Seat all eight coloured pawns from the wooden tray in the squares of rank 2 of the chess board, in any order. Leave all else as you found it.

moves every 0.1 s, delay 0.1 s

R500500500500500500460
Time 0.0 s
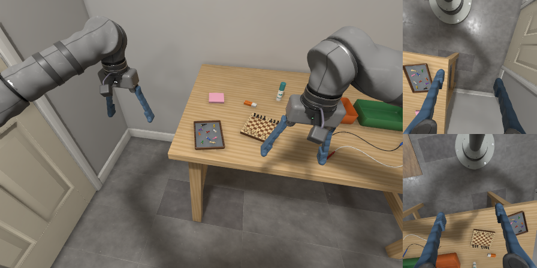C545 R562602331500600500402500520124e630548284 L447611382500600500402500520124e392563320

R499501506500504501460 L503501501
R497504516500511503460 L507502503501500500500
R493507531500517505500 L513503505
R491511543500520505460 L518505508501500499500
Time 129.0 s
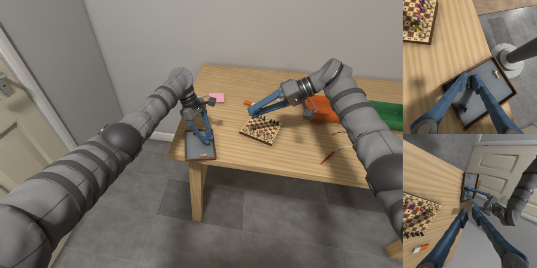C545 R548614390422561510440429462010e597581300 L512651390538588473441500419012e457587331

hold
hold
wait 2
L500495499
L500480500
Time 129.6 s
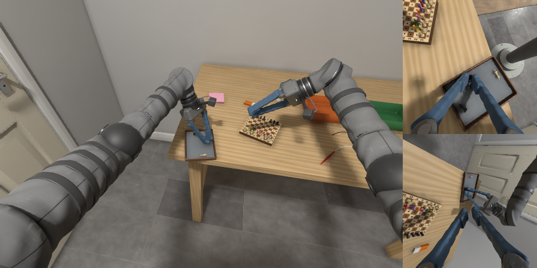C545 R548614390422561510440429462010e597581300 L512651390538588473441500419007e457587330

L500473500
L499477501500500500496
L499490500499500500497
hold
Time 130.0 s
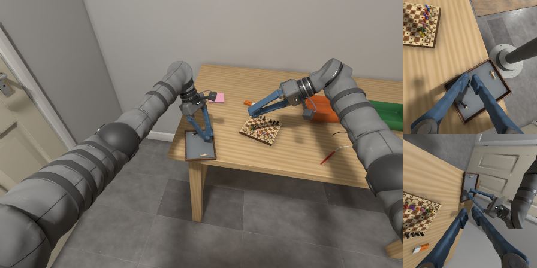C545 R548614390422561510440429462010e597581300 L513646390538588473441501419007e455587331

hold
hold
hold
hold
L503495497506503498500
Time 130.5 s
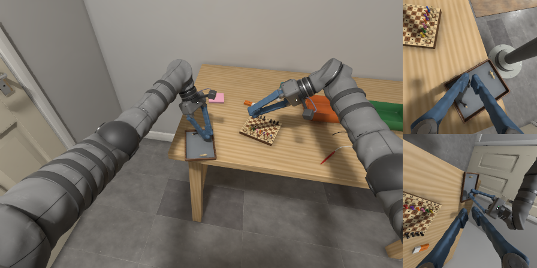C545 R548614390422561510440429463010e597581300 L512644390538588472442500419006e456586331

L507491493513506495500
L513489485518508493500
L517491480520511493500
L514494482524524492500
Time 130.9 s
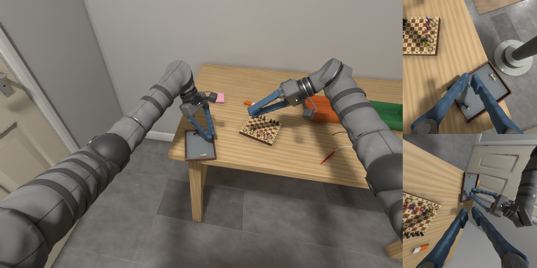C545 R548614390422561510440429462010e597581300 L514642388541589481438512423006e449594328

L508497490530540491500
L502499498536552492500
R500500500 L501500501538557493500
L501500501540557496500
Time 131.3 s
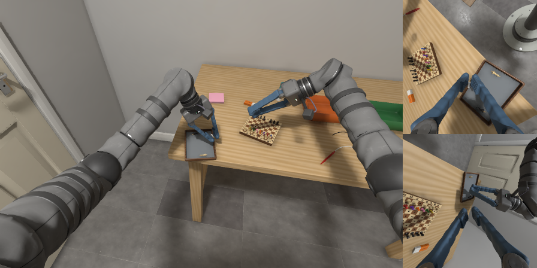C545 R549614390422561510440429463010e597581300 L518640384545589494417539459006e443604322

L501500501540557498500
L500500501541557500500e493516486
L502500500541555501500
L509499492535541501500
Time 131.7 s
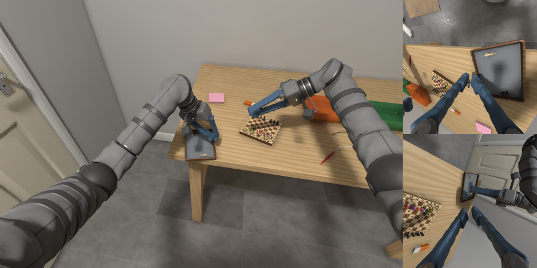C545 R549614390422561510440429463010e597581300 L518640385548587506421540547006e440609317

L517498483529525501500
L523497476523513500500
L526498475521509500500
L525499481520507500500
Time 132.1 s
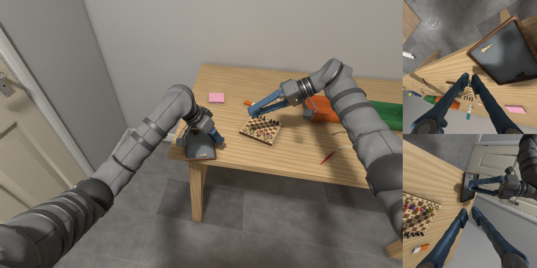C545 R549614390422561510440429462010e597581300 L523640379551584520441518579006e438616311

L522499488519507500500
L514500494514505500500
hold
hold
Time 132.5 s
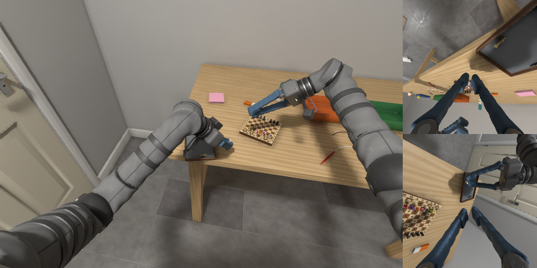C545 R549614390422561510440429462010e597581300 L530639375553578532447501585006e438621304

L500500500
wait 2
R493508496
R485518490
R474531483
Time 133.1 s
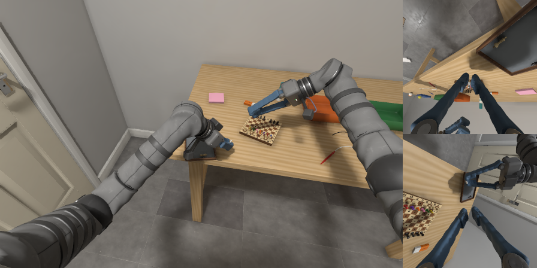C545 R548615390422561510440429463010e597581300 L530640375553578533447500585006e437622303

R468538479
R468538480
R473532483
R483519489
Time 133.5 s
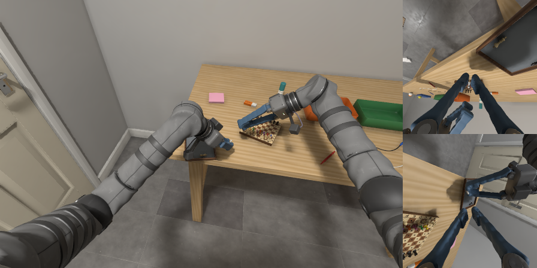C545 R539626384422562510440430463010e596593294 L530640375553578533447500585006e437622303

R492509494
hold
R500501500
hold
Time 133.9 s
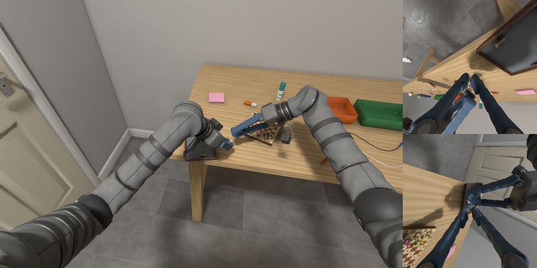C545 R534631381422561510440429462010e595598292 L530640375553578533447500585006e437622303

hold
R493507496496499505500
R487513492493499509500
R486515491493499509500
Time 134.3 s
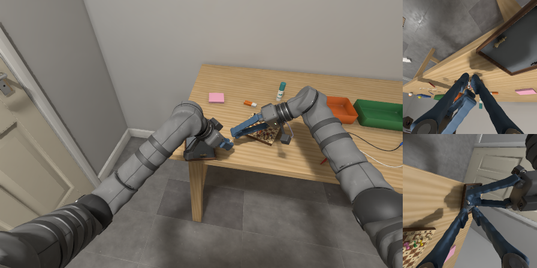C545 R533632381420559508442427464010e595598292 L530640375553578533447500585006e437622303

R491512494
R496506498
R499504500
hold
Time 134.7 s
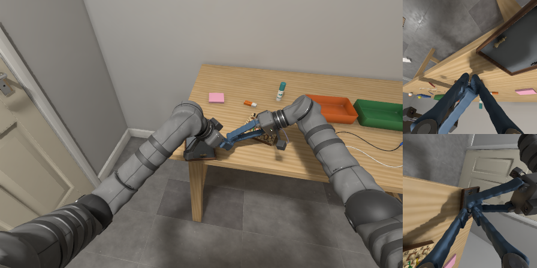C545 R530636379416554505447422467010e592600292 L530640375553578533447500585006e437622303

hold
R501501500500500500496
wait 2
R500500500
hold
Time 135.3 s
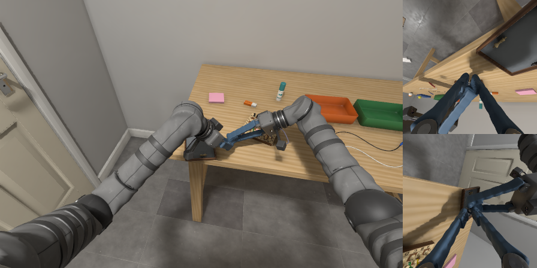C545 R530636379416554505447422467005e592600292 L530640375553578533447500585006e438622303

hold
hold
hold
L500499500500500500506
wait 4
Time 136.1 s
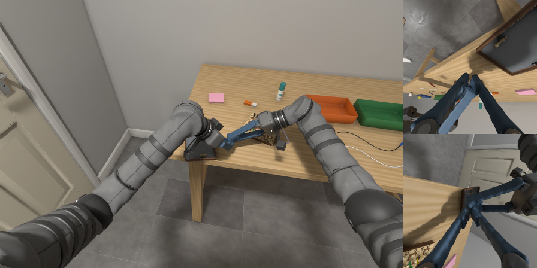C545 R531636379416554505447422467004e592600292 L530640375553578533447500585010e438622304

hold
L495506497
L488515492e490510485
L485519490
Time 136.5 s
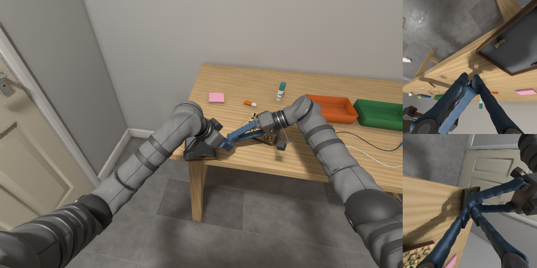C545 R531636379416554505447422467004e592600292 L529640374553578533447500585012e437622303

L489514492
hold
hold
hold
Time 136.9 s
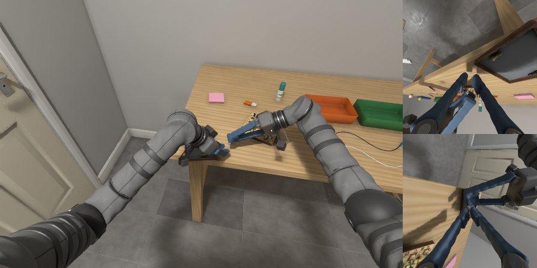C545 R531636379416554505447422467004e592600292 L526644372553578533447500585012e434625299

R505498505503503493500e502504497 L495500499500502505500
R509497511506506487500 L490500497499505510500
R515496520509508483500 L484499495498508514500
R519497526509508482500 L479499494497509515500
R521497531509508481500 L477498495496510515500
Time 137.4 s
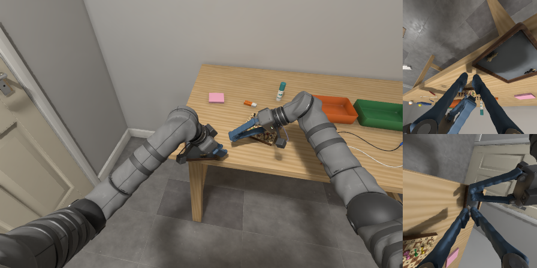C545 R532635381422561510439428466004e593601291 L524644372549581531450497586012e433623302

R522498533509508480500 L475498496496510516500
R522500533509508480500 L475498496496510515500
R521502533509508480500 L475498497496510515500
R521503533509508480500 L474499497495510515500
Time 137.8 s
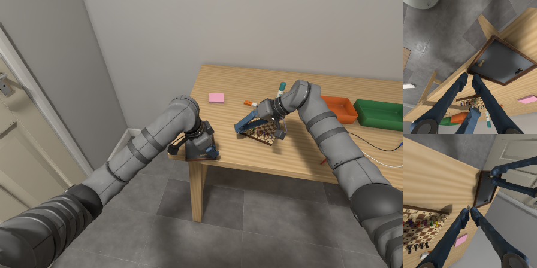C545 R540635392441576525421450466004e594596294 L515644370535591522462492592012e431617308

R521503534509508480500 L474499498494510515500
R521505533508508480500 L474500497494510514500
R521507532508508480500 L474501498494511514500
R517509526508508480500 L475503497494511513500e499484513
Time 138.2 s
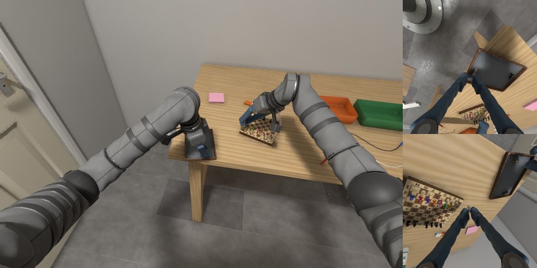C545 R548636403462585538409472470004e591591298 L507643369521597514475492596012e429610314

R513511520507507481500 L476505498493511513500e501485512
R508513511505505486500 L481508498493511513500
R503514505503503492500 L487509499493510512500
R502511501 L493507499495507509500
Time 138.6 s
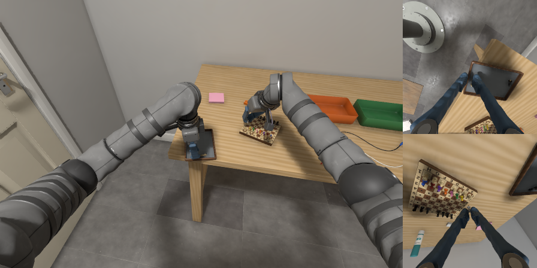C545 R552639411484587546403494476004e586588301 L499645368508600505488496599012e429605319

hold
hold
hold
hold
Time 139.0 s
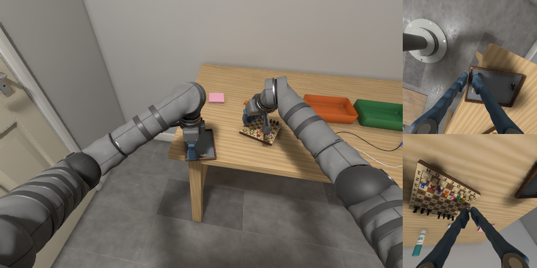C545 R553642411487587547403497477004e585590300 L497647368500600500495500600012e431603321

R500505500 L502506500
R500510500 L504511500
R499512500 L503514500
R499510500 L502513500
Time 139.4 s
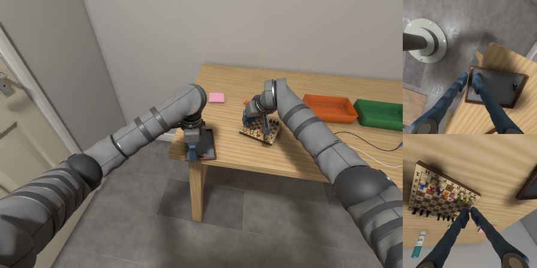C545 R553643411487587548403498477004e585590300 L497648368500600500495500600012e432603320

R499507500 L500510500500500500500
R500505500 L500507500
hold
R500502500
